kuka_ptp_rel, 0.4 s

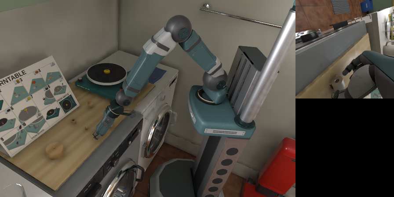R joints -18 38 115 -8 -60, 588 145 893, 37 -43 -82, 43 86 -26, 28, tips 15 17 125, 15 76 126, 6 44 75. Torso joints 670. Base. Camera 427 886 1678, -5 -80 -60, -100 0 9

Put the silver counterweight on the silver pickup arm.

PTP_REL {A1 0.60, A2 1.31, A3 -0.72, A4 -0.51, A5 0.06}
GRIP(14.4)
SET_thumb({thumb_x 0.2, thumb_y 1.9, thumb_z -0.2})
SET_index({index_x 0.1, index_y 0.6, index_z -0.2})
SET_middle({middle_x 0.3, middle_y -1.0, middle_z -0.6})
